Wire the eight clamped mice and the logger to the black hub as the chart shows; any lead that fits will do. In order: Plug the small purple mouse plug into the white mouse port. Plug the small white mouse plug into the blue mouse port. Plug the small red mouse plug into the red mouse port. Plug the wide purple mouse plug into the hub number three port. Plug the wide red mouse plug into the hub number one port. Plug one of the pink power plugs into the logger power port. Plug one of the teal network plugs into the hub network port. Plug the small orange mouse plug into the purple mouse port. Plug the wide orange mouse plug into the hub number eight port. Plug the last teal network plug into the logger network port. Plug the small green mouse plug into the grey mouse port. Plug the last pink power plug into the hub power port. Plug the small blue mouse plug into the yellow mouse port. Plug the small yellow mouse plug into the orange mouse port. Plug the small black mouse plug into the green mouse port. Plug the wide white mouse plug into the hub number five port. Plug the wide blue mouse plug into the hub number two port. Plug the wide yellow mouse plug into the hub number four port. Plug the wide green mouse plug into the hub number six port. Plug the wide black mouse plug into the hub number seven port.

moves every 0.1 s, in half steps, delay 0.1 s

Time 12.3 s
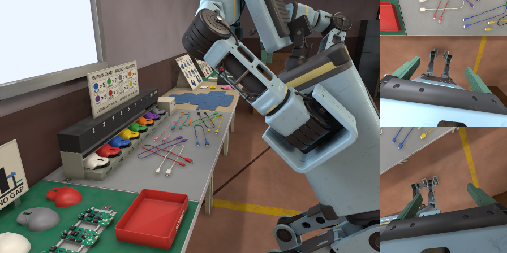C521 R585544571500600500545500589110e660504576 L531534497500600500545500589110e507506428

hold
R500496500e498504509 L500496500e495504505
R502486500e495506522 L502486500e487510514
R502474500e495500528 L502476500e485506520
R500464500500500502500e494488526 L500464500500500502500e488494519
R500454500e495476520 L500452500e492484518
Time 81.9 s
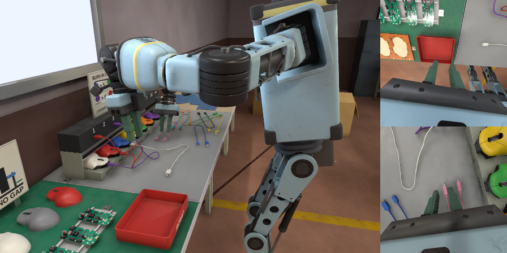C521 R464620556488591460404500529023e540561609 L459573423514599494540500592028e514524380

R498556499
R500558498 L500500500
R498538500500500502500
R500520500
R502508500
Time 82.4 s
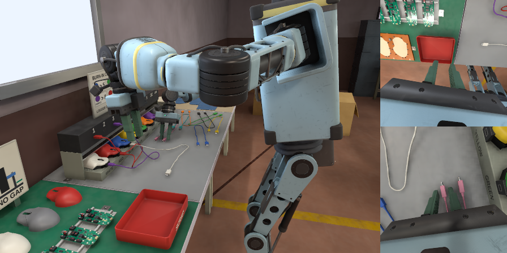C521 R463630556487591460404500529023e540565605 L459573423514599494540500592028e514523380

R502508500
hold
R502508500500500500476
hold
hold
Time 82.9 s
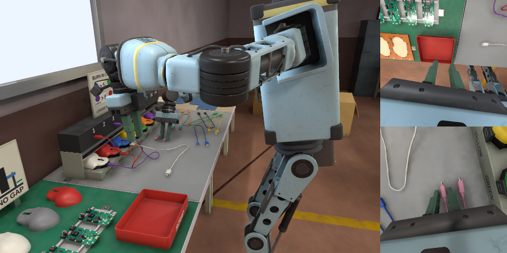C521 R463630556487591459404500529010e540565605 L459573423514599494540500592028e514524380

hold
R500504500
R500480500
R499450502
R498424509500504500500
R503420520500510500500e504468540
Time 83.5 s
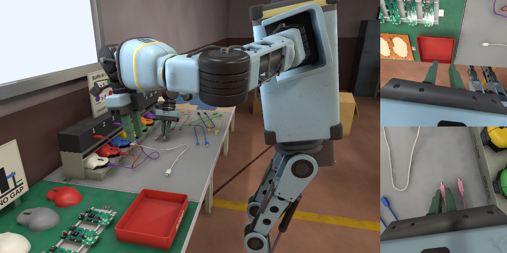C521 R463623557487591460404499529010e541562609 L459573423514599494540500592028e514524380

R506422533500516500500
R509426543500520498500
R510430549500522498500
R509432551500524500500
R509434553500524500500
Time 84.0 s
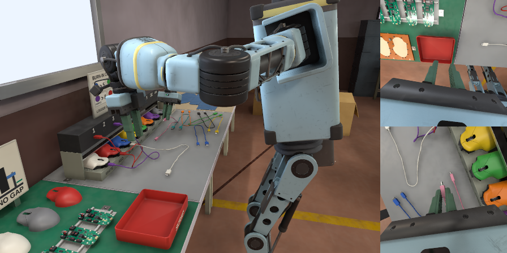C521 R465603567481591463411500545010e546555622 L459573423514599494540500592028e514524380

R509436553500524498500
R510436555500526498500
R511438559500528500500
R513448567500530500500
R514462573500534500500
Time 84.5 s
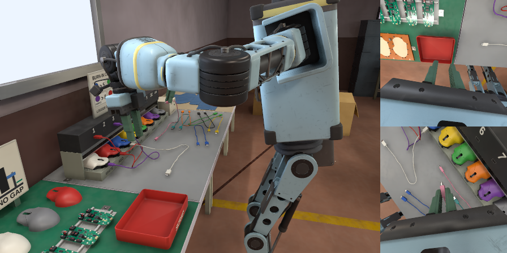C521 R468586582472591469425499566010e553548632 L459573423514599494540500592028e514524380

R516478579500536500500
R517490582500538500500e548480535
R517496584500540500500
R518500586500540500500
R517502584500540500500
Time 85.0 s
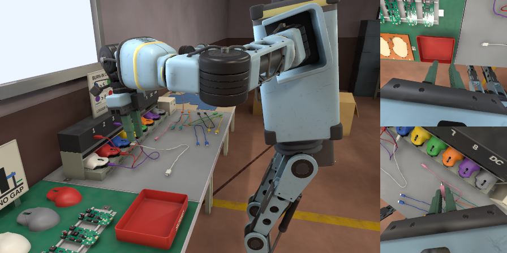C521 R473581603463591480452500588010e566543641 L459573423514599494540500592028e514524380

R517504584500540500500
R517510582500540500500
R516522580500538500500
R515538575500534500500
R515552566500530500500
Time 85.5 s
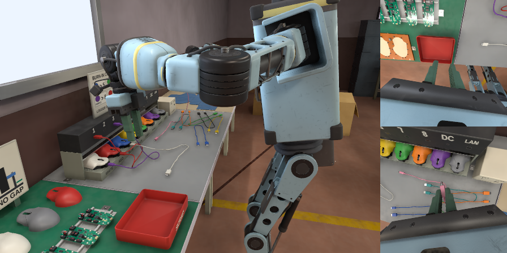C521 R478584625458591494486500599010e576542645 L459573423514599494540500592028e514524380

R513562561502528500500
R512566555502526500500
R511568551500526500500
R511568551500524500500
R503568551500522500500e496516493
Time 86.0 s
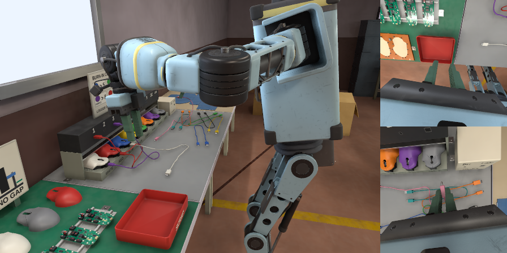C521 R481601641458591505512500599010e580546644 L459573423514599494540500592028e514524380

R491566548500520500500
R473552534500514500500
R464536519
R471516507
R488506503502500500500
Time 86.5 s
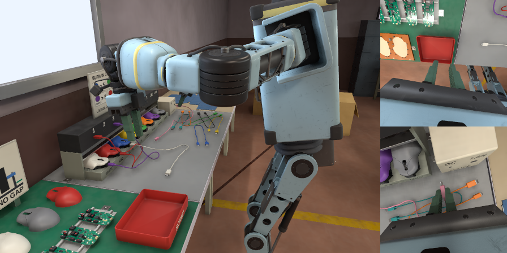C521 R476614650459591509524501597010e574550640 L459573423514599494540500592028e514524380

hold
hold
hold
hold
hold
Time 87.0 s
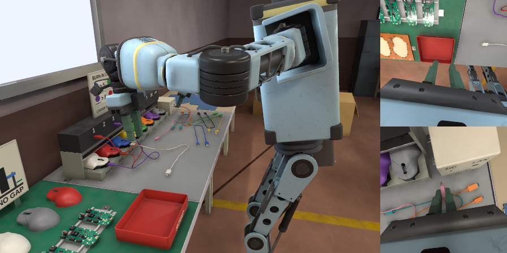C521 R475615650459591510524500597010e573551639 L459573423514599494540500592028e514524380

R498506515
R493512529500502500500
R490516535
R490514533500502502500
R487508524
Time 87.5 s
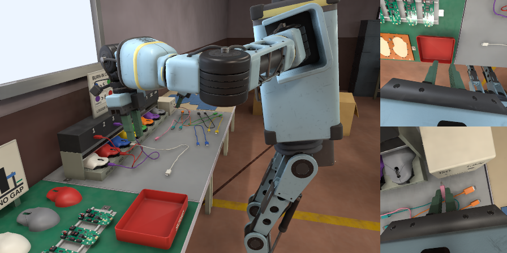C521 R473618656459591510525500597010e570552638 L459573423514599494540500592028e514524380

R484504510
R484504504
R486506503
R479502505
R471500507
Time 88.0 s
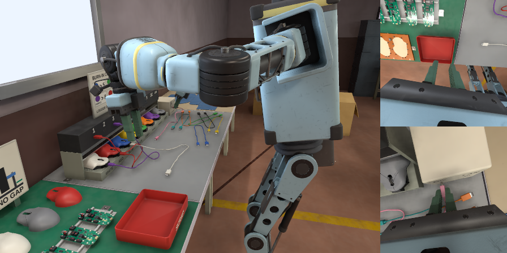C521 R470619659459590511525500597010e566553636 L459573423514599494540500592028e514524380

R473500507
hold
R490500502
R496500501
hold
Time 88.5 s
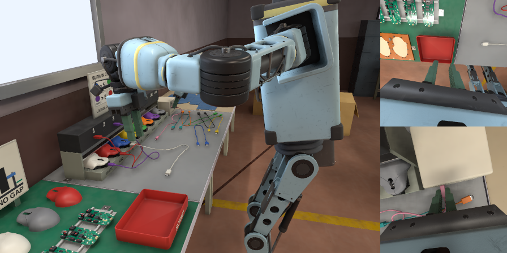C521 R468619659460591510525500597010e563553635 L460573422514599494540500592028e514524380

R496500499
hold
hold
R500500500500500500500
hold
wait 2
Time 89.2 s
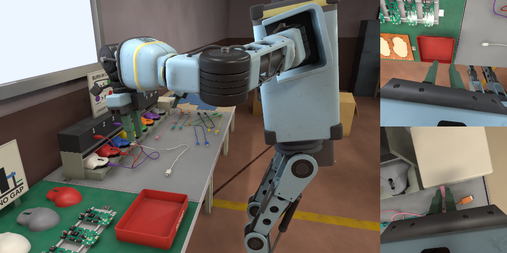C521 R468619659459591511525500597009e564553635 L459573423514599494540500592028e514524380

R500500500500500500518
hold
hold
hold
R503492497
R511470493500496500500
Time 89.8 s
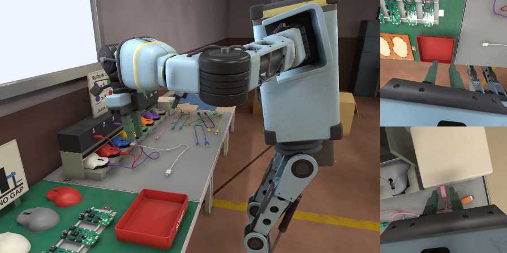C521 R468618659459591511525500597027e564553635 L459573423514599494540500592028e514524380

R516456475499484502500
R515462438499454502500
R509480405500430500500
R502494392500418500500
R499502389498414500500
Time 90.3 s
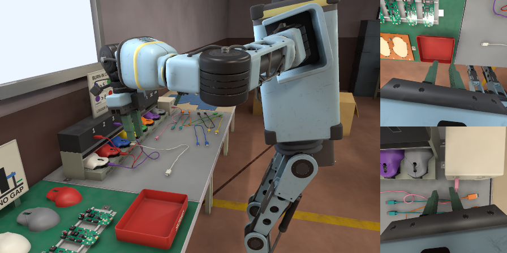C521 R472611644457590495488500599027e570550639 L459573423514599494540500592028e514524380

R499506389498414500500
R499504389498416500500
R499504389498416500500
R497504391498416500500
R499508391500416500500
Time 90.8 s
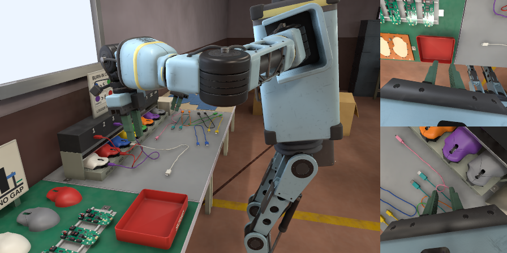C521 R471612615473590465421500561027e561554633 L459573423514599494540500592028e514524380

R499514405500426502500
R499530440498452500500
R501536473500478500500
R502522491500492500500
R500506498
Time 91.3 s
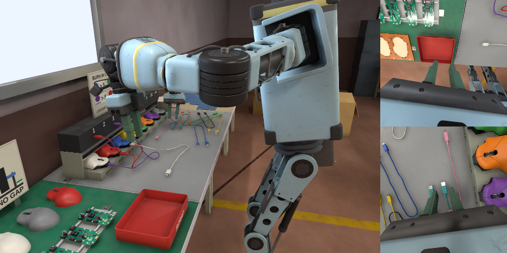C521 R471617598491590457402500520027e552557625 L459573422514599494540500592028e514524380

hold
hold
R500520502502500500500e498500499
R500538502e496506493
R500546500502500501500e495512487
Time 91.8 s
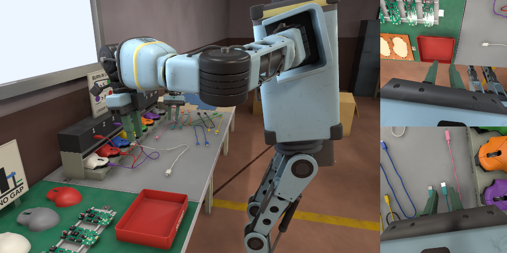C521 R471621598492590457402500519027e551558624 L459573423514599494540500592028e514524380

R500542500502500501500
R500534500
R502526501
R500512500
hold
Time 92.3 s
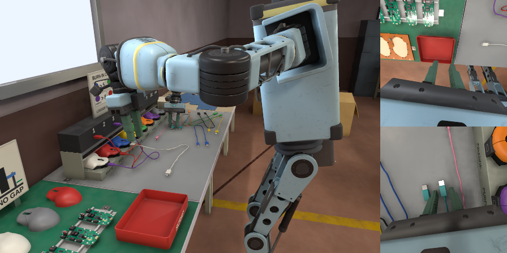C521 R471629598491590458402499519028e550560621 L459573423514599494540500592028e514523380

hold
hold
R500506500502500500472
hold
hold
hold
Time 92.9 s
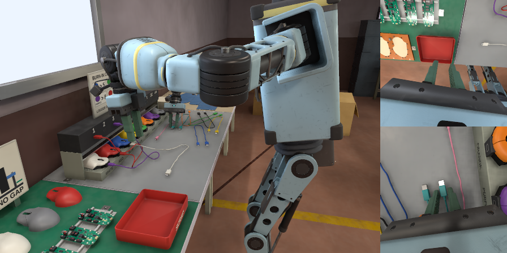C521 R471629598492591459402500519014e550560621 L459573423514599494540500592028e514524380

R500500500
R500474500
R499442504500504500500
R491412523500526500500
R490406544498552500500
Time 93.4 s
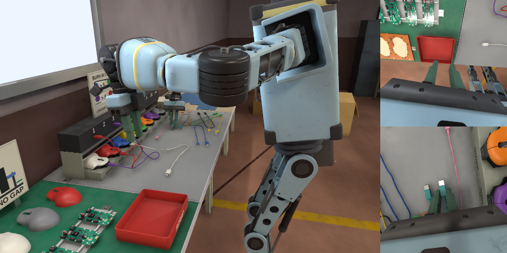C521 R470621599490591459403499522013e552557626 L459573423514599494540500592028e514524380

R487420561498574500500
R483440570500586500500
R481450573500590500500
R481450573500592500500e528474528
R481448573498592500500e518474522
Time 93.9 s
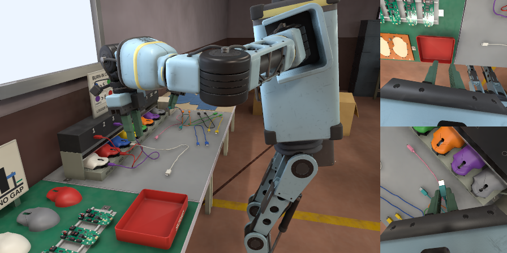C521 R467603616465591476442499581013e563550636 L459573423514599494540500592028e514524380

R481450573498592500500e505480513
R475454574500592500500e488486501
R468460570500586500500e468488489
R457486550500558500500
R452510531500526500500
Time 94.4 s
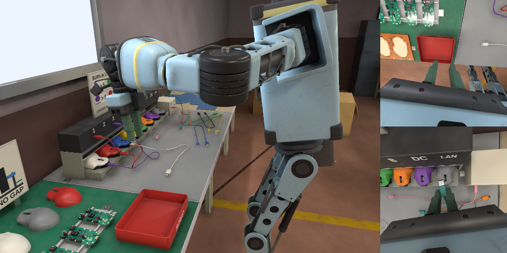C521 R460591635458590508518500598013e558546636 L459573423514599494540500592028e514523380

R468516512
R488506503502502500500
R500500500
hold
R500504500
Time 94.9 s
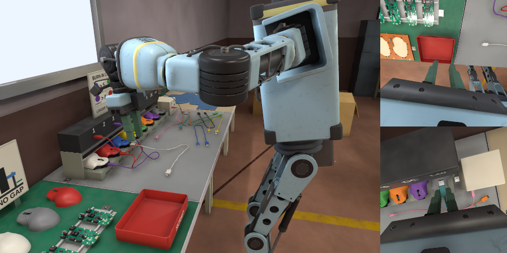C521 R455593637459590511525500597013e554547633 L459573423514599494540500592028e514523380

R496512499
R493518498498498499500
R487514499
R484506502
R484504504
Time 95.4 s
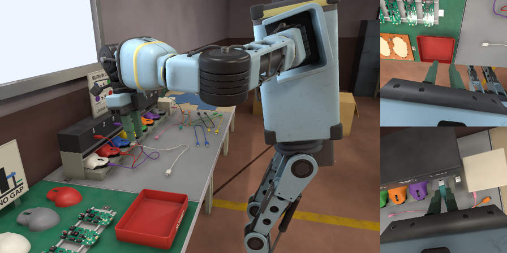C521 R452596637459591509524501597013e551547631 L459573423514599494540500592028e514523380

R486506503
R479504505
R470502505
hold
R490502501
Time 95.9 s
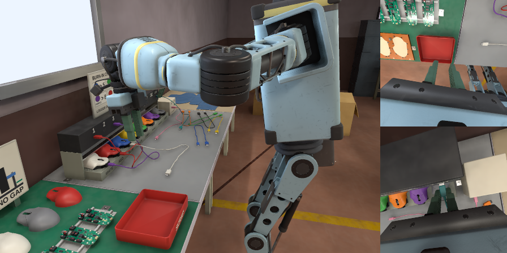C521 R448596639460591509524501597013e546546627 L460573422514599494540500592028e514523380

hold
R498502500500500502500
hold
hold
R498500500500500500500
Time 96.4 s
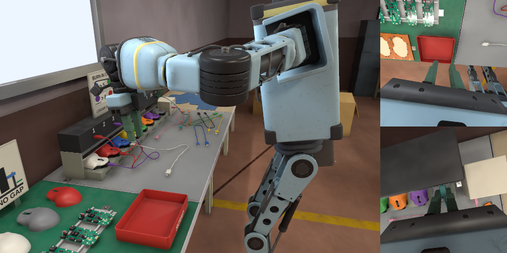C521 R448596639460591510524500597013e547547628 L459573423514599494540500592028e514523380

hold
hold
hold
R500500500
hold
hold
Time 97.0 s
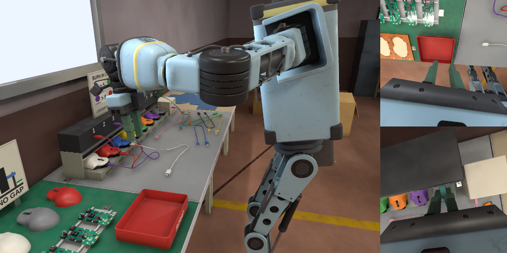C521 R448596639460591510524500597013e547547628 L459573423514599494540500592028e514523380

hold
R500500500500500500512
hold
hold
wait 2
R506486500
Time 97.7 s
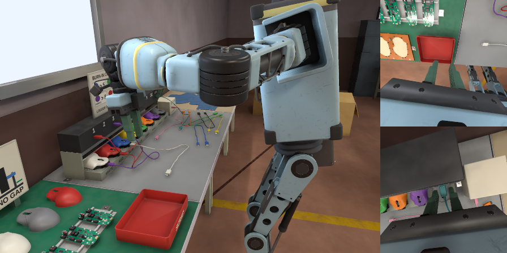C521 R448596639460591510524500597025e547547628 L459573423514599494540500592028e514523380

R516466498500502502500
R538460513500520502500
R565476537500546500500
R581498558500566498500
R584522563498572499500
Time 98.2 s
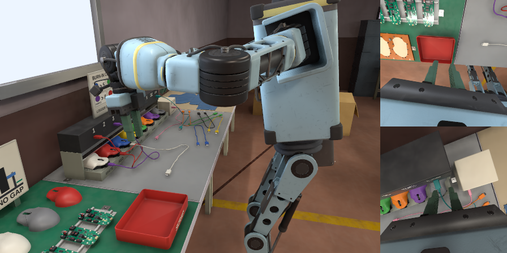C521 R459589644463591519546500589025e557546635 L459573423514599494540500592028e514523380

R580540564498572499500
R575552561500570498500
R572558558500568498500e529514507
R574562558500566498500e526512504
R572564556500564500500e520516499
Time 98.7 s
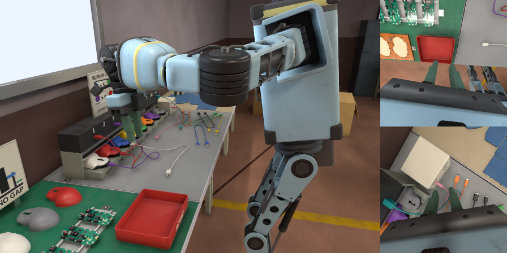C521 R479602660482592536590500543025e567550638 L459573423514599494540500592028e514524380

R569564553500562500500
R553564540500546498500
R528556522500526498500
R510538508500510500500
hold
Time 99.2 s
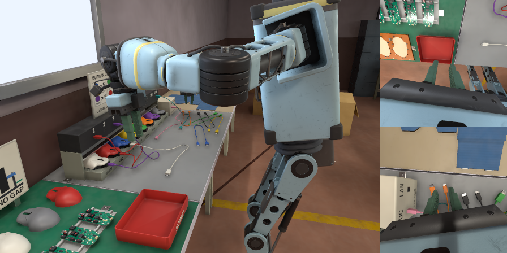C521 R493618670499592540600500503025e568555635 L459573423514599494540500592028e514523380

R500502500
hold
hold
R500518498502500500500
R499546496502502500500
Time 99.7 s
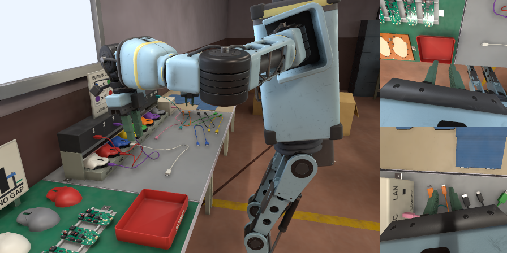C521 R493620670499592540600500503025e568556635 L459573423514599494540500592028e514523380

R499558496
R500548500
R500528500
hold
hold
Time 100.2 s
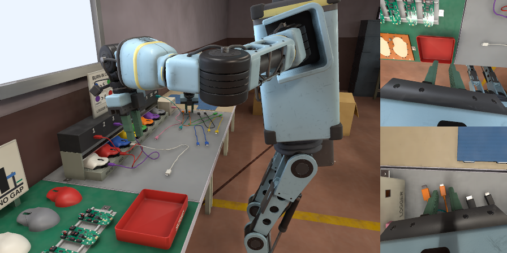C521 R492629670499591541600500502025e565559632 L459573422514599494540500592028e514523380

hold
R500504500500500500474
hold
hold
hold
R502498500
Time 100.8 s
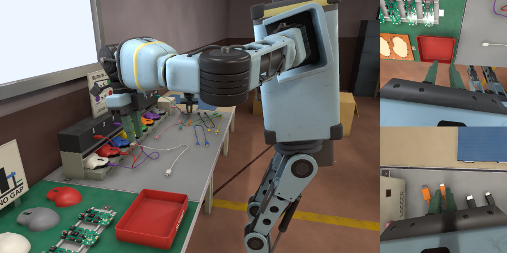C521 R492629670499591541600500502012e566559632 L459573422514599494540500592028e514523380

R500472500
R497438495500496500500
R487408474500484500500e520464532
R481402449500470500500
R475410426500458500500
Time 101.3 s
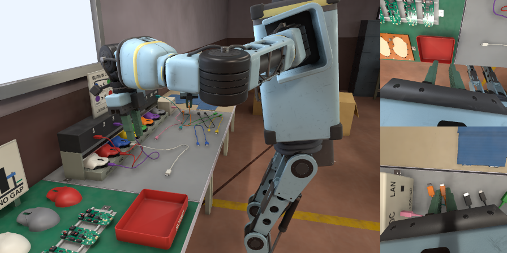C521 R491615666496591541599500510011e570553637 L459573423514599494540500592028e514524380

R469420411500450500500
R465428404500444498500
R464436400500442498500
R461460392500438500500
R461484384500434500500e482500492
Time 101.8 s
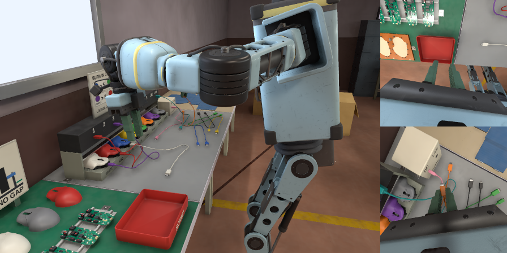C521 R483596642477591535583500556011e570550639 L459573423514599494540500592028e514523380

R460494380500432500500
R458496383499432502500
R456516389498436500500
R454538406498444500500
R453574444500464502500
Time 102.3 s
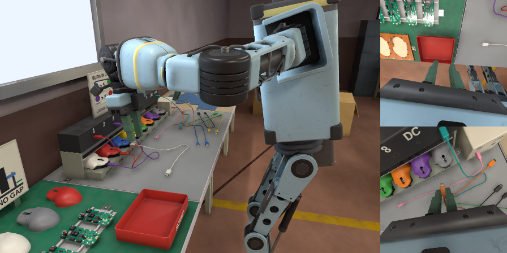C521 R471597611461591515536500593011e561554633 L459573423514599494540500592028e514523380

R460598481500484502500
R471592501
R479566507
R491534504
R499510502500500500500
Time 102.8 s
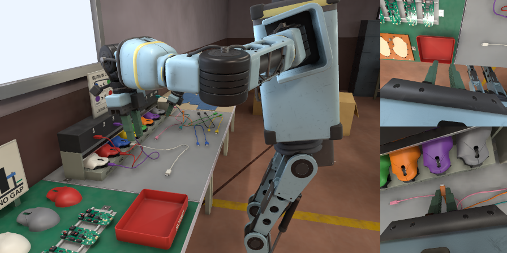C521 R462617607459591510524500597011e557561626 L459573423514599494540500592028e514523380

hold
hold
hold
R498502500
R490508502500502500500e491496496
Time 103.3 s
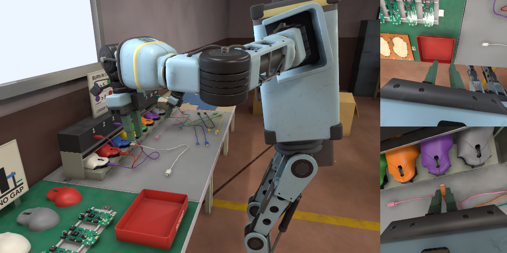C521 R462617607459591510524500597011e557561626 L459573423514599494540500592028e514523380

R481514505
R479510505
R483506504
R486504503
R486506503
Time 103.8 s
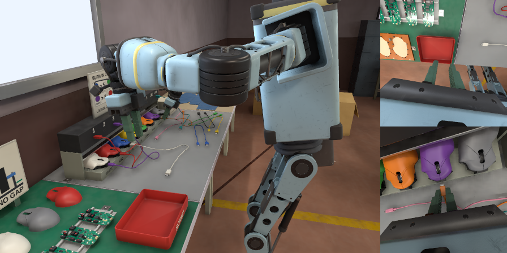C521 R458620609459591511525500597011e553560623 L459573423514599494540500592028e514523380

R480502503
R477502506
R483502504
R492502502
R498502500501502504500
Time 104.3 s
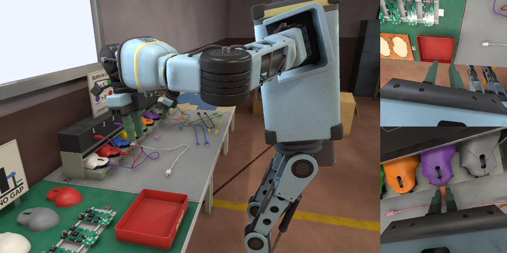C521 R456620609460591511525500597011e551560622 L459573423514599494540500592028e514523380

hold
hold
R500500500500500500500
hold
hold
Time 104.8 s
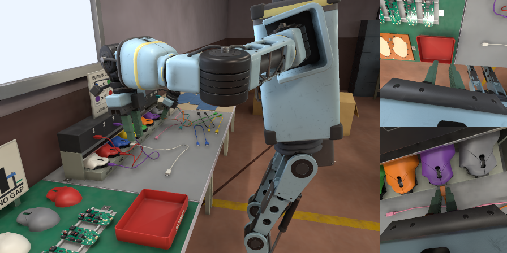C521 R456620609459590511525500597011e552560622 L459573423514599494540500592028e514523380

hold
R500500500500500500518
hold
hold
hold
R500498500
